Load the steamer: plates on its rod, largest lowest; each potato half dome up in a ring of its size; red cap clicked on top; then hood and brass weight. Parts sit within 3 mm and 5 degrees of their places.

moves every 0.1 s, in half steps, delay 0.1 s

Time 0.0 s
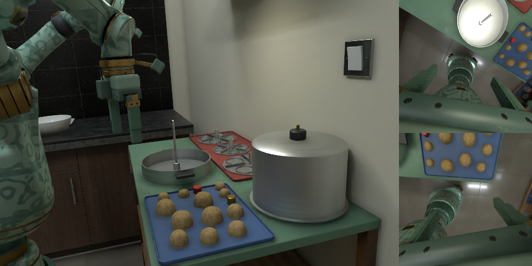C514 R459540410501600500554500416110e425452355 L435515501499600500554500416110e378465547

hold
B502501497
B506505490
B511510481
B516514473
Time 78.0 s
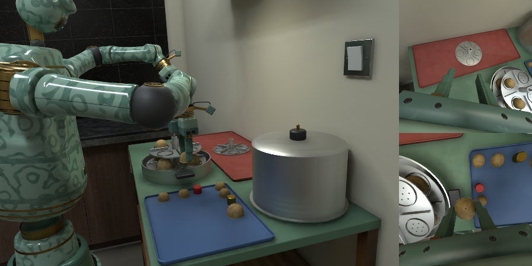C514 R487574477501600500534500406040e477522406 L484537580562577485477500403043e381493609

R503474601502522501500e510484599
R503476601502522499500e503482601
R503482595501520498500e495484593
R502502570502514499500
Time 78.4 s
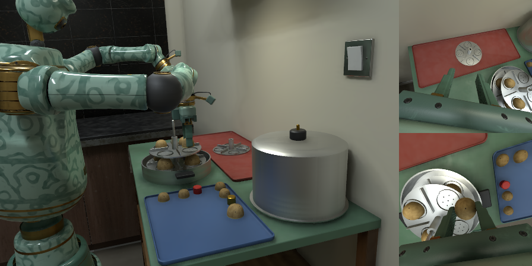C514 R488570497500600500519500402040e478519422 L484537580562577485477499403043e381493609

R501522538502508499500
R502522515
hold
hold
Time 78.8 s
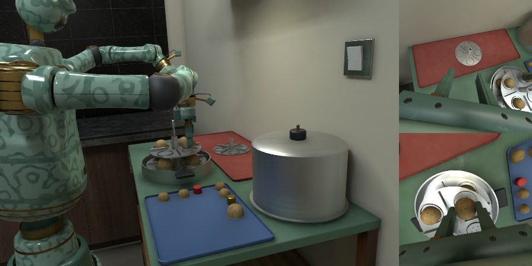C514 R488573505501600500514500401040e477520433 L484537580562577485477499403043e381493609

hold
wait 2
R501498496
hold
hold
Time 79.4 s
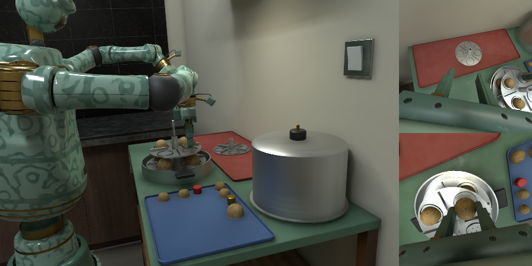C514 R488573504501600500514500401040e477521433 L484537580562577485477499403043e381493609

R498500499
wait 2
R500510500
R499520502
R499520502
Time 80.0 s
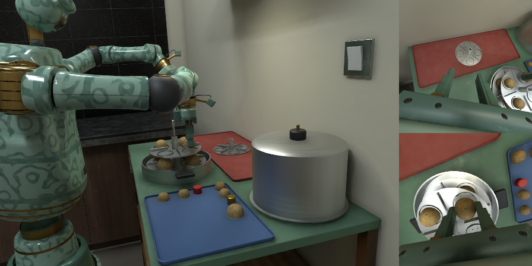C514 R488575504501600500514500401040e477521432 L484537580562577485477499403043e381493609

R500514500
hold
hold
R498500499
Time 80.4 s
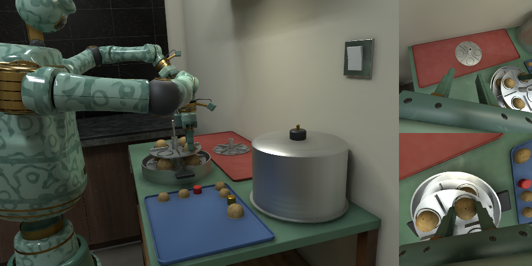C514 R488578504501600500514500401040e477523433 L484537580562577485477499403043e381493609

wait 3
R498498499
hold
hold
R498498499500500500515
hold
hold
R500500500
hold
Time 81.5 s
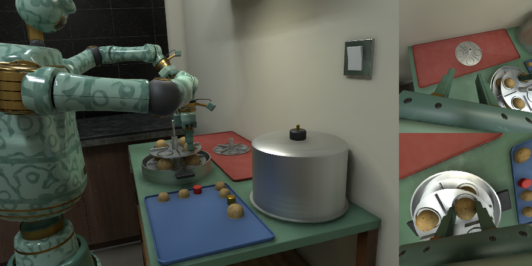C514 R488577504501600500514500401040e477523433 L484537580562577485477499403043e381493609

hold
R499494498
R502472494
R505452485
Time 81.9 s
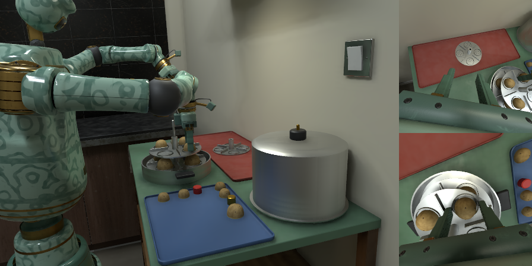C514 R488575504501600500514500401055e477522432 L484537580562577485477499403043e381493609

R515448457
R528456427500496500500
R536476409
R538498401498496499500e501510415
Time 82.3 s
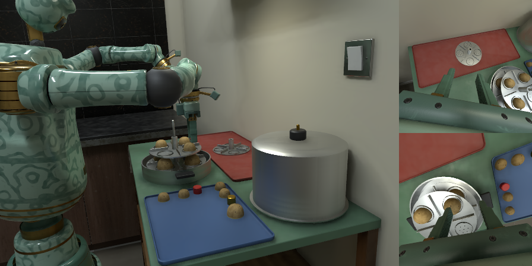C514 R493567493501600501516501401055e478517424 L484537580562577485477499403043e381493609

R536514400498496501500
R536522402499496502500
R536530402500496500500
R535534404498494499500
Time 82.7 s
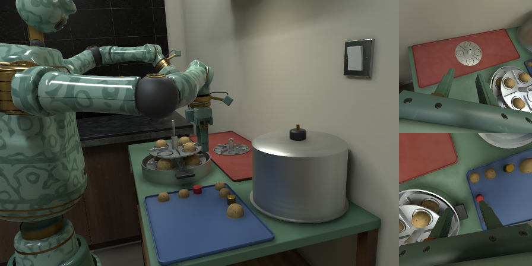C514 R501570472501600501519501402055e478520405 L484537580562577485477499403043e380493609

R537536407
R537536407500496500500
R535536404500496500500
R535536404500496500500
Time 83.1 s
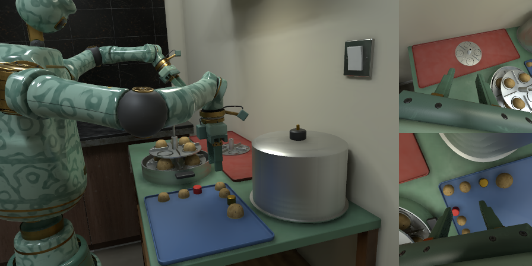C514 R509578451501600501522501403055e473525390 L484537580562577485477499403043e381493609

R535534406500496500500
R534534410498496499500
R528526427
R518520447500498500500
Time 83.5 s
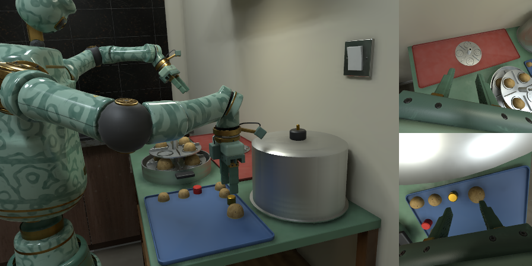C514 R516586431501600500525500403055e467528379 L484537580562577485477499403043e381493609

R509510471
R503502490
hold
hold
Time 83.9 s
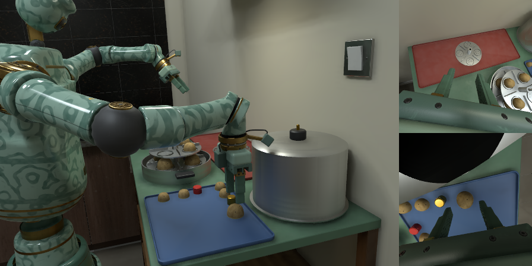C514 R518588426501600501526501403055e465529377 L484537580562577485477499403043e381493609

hold
hold
R500522500
R500546500
R500552500
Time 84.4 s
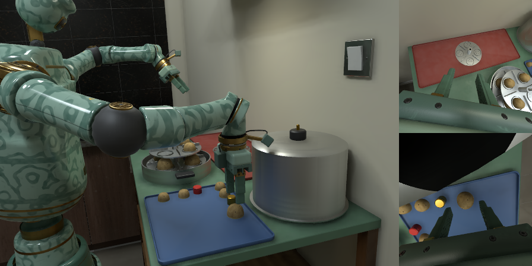C514 R518591426501600501526500403055e465532378 L484537580562577485477499403043e381493609

R500542500501500498500
R498522501
R498506499
hold
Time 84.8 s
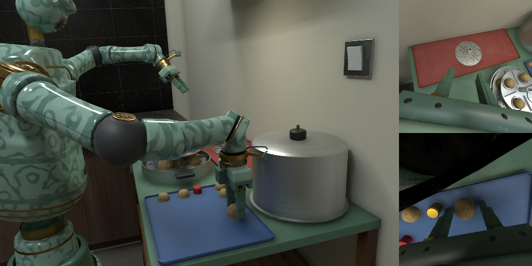C514 R518598426501600501526500403055e464534378 L484537580562577485477499403043e381493609

hold
R500498500500500500460
R500498500500500500460
R500500500500500500460
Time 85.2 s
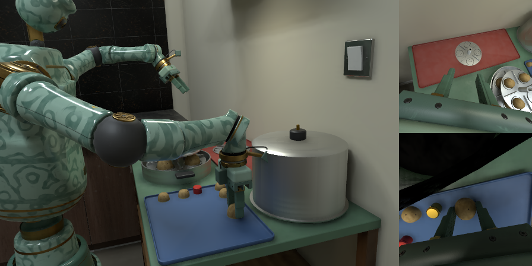C514 R519598426501600501526500403040e464534378 L484537580562577485477499403043e381493609

hold
R498494501
R494476507500498500500
R487456515500496500500
R469450539500488500500
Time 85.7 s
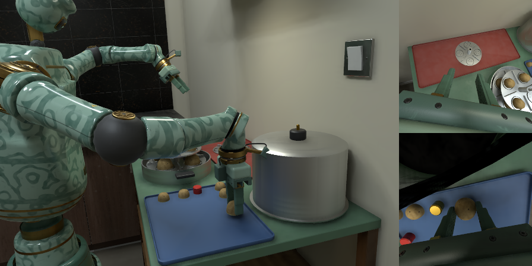C514 R517594428501600501527500404040e465532378 L484537580562577485477499403043e381493609

R454452561500480500500
R446458574500474500500
R445460577499474502500
R443462579499474502500
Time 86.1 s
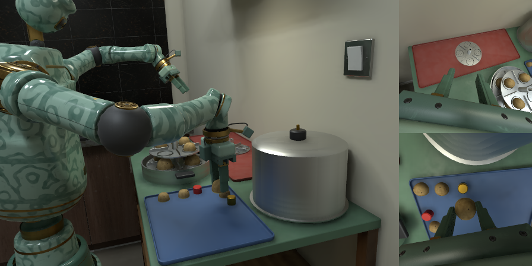C514 R508585441502600501541500409040e466530379 L484537580562577485477499403043e381493609

R443462579500474500500e521494540
R443462577500476500500
R443464577499476502500
R445464577499474502500
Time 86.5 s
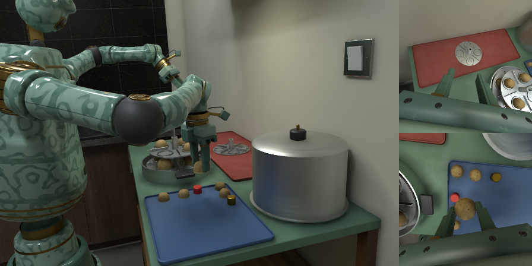C514 R496577458502600501558499418040e471528388 L484537580562577485477499403043e381493609

R445464577500474500500
R443468579502476501500
R440474580502476501500
R440482582500474500500e513494581
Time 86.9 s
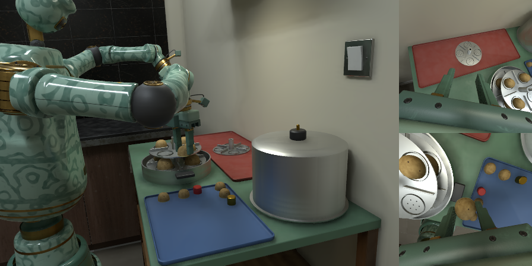C514 R482570477501600501574500432040e477522405 L484537580562577485477500403043e381493609

R442488583500474500500
R440496582502474501500
R444504575502476501500
R459518552502484501500
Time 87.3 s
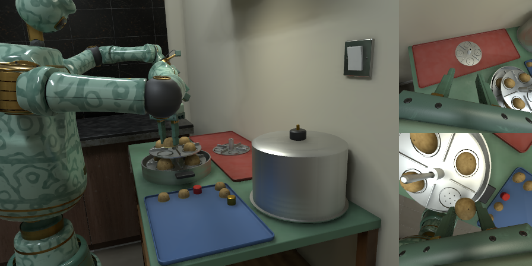C514 R470569495501600501585499448040e478522423 L484537580562577485477499403043e381493609

R479530529500492500500
R493522510
R498508501
Re499510498
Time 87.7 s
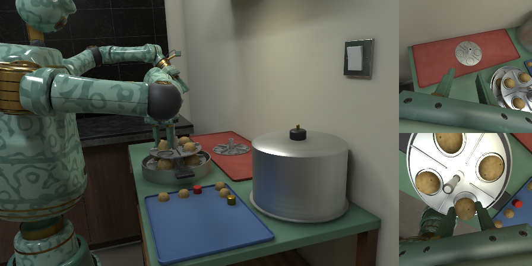C514 R467573499501600501587499451040e477525427 L484537580562577485477499403043e381493609

hold
hold
R500508500
R499518502
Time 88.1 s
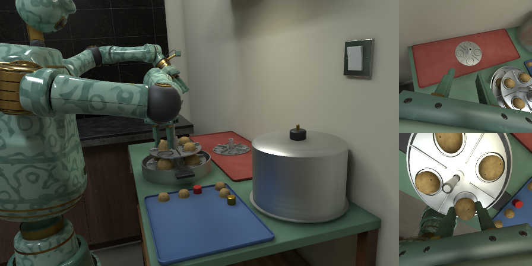C514 R467574499501600501587499451040e477527427 L484537580562577485477499403043e381493609

R499520502
R500516500
hold
R500502500
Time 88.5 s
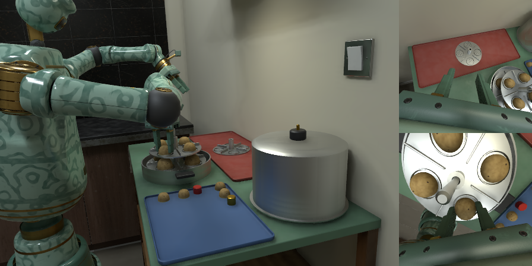C514 R467578499501600500587500451040e477529427 L484537580562577485477499403043e381493609

hold
hold
R501500498500500500515
hold
R498498499
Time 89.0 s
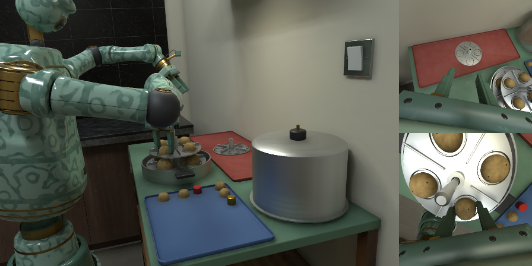C514 R467578499501600501587500451055e476529427 L484537580562577485477499403043e381493609

hold
R500494500 L501502498
R503476497 L514516494500494500500
R507454492500502500500 L529532486500488500500
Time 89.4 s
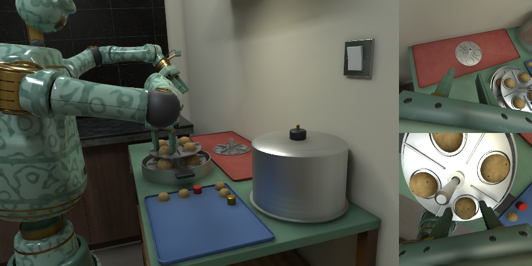C514 R467577499501600500587500451055e477527427 L485538580563577485478499402043e382493609

R524448476500510500500 L544550478500484500500
R542456458500520500500 L554562474501480498500
R559478443500528500500e503486440 L561568472501478498500e578514476
R568500435500532500500e499504433 L561568472500478500500e582522470
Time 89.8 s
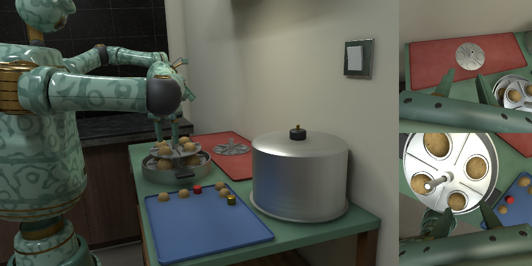C514 R472568494501600501583499444055e478521422 L493548576564577492489499401043e392492606

R570518433500534500500e495514434 L561568472500478500500
R568530433500534500500e493518439 L561568472501478498500
R566538434500534500500e490524445 L559568472501478498500
R565540436500534500500 L559568472501476498500
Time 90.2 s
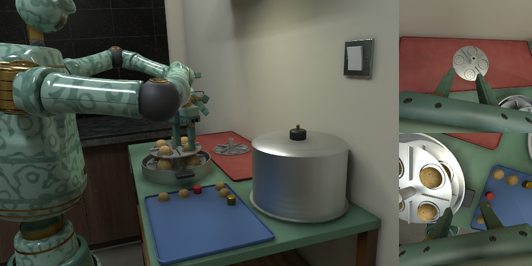C514 R489572478501600501564500423055e477524405 L508565569564577504507499400043e414499596

R565540436500534500500 L558566474501476498500
R565542436500534500500 L556564475501480498500
R565542436500534500500 L544552478501484498500
R562540439499532498500 L532538485500488500500
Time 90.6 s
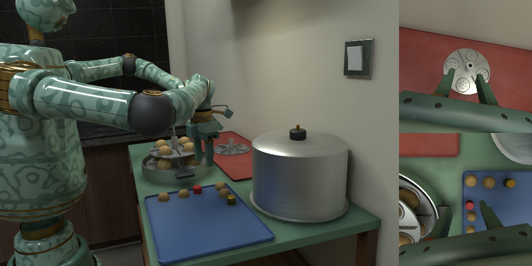C514 R504581464500600501543501410055e474529397 L521579564562577514523499403043e428508584

R550530450499526498500 L515518492501492498500
R536520465500518500500 L503504497
R518510482
R504504495501502498500
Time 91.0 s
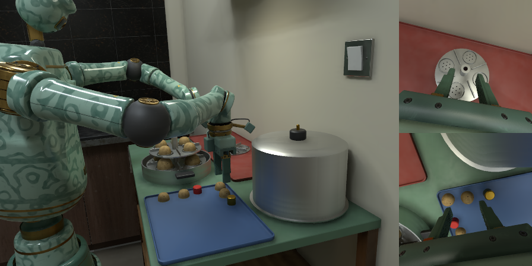C514 R514587454500600500526500404055e473531394 L524583562562577517527499404043e430510581

hold
hold
hold
hold
L499498502
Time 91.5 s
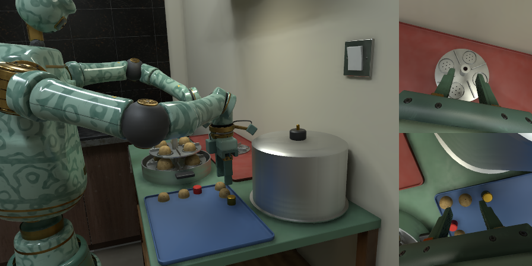C514 R514588454501600501526500404055e473531394 L524583562562577517527499404043e430510581

hold
hold
hold
L506512502
L516528503499500502500
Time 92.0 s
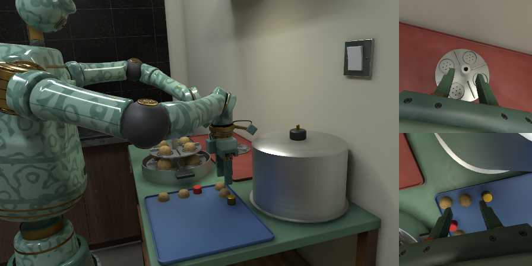C514 R514588454501600501526500404055e473531394 L524583562562577517527499404043e430510581

L522540504
L524540505
L520532504e514524475
L515522505e510516480
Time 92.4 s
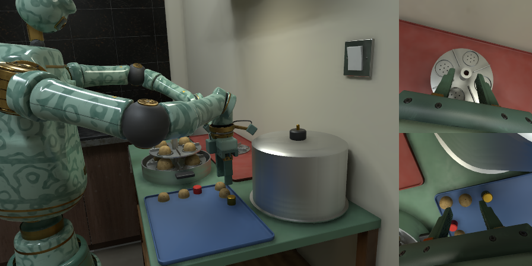C514 R514588454501600501526500404055e473531394 L529592563561577517527499404043e434517575

L508510502
L500504500
hold
hold
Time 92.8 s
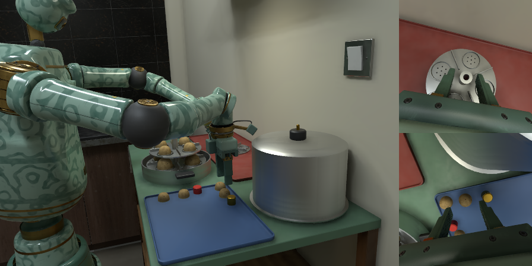C514 R514588454501600501526500404055e473531394 L530594564561577517527499404043e435518574

L500498500500500500460
L500498500500500500460
L498500499500500500471
hold
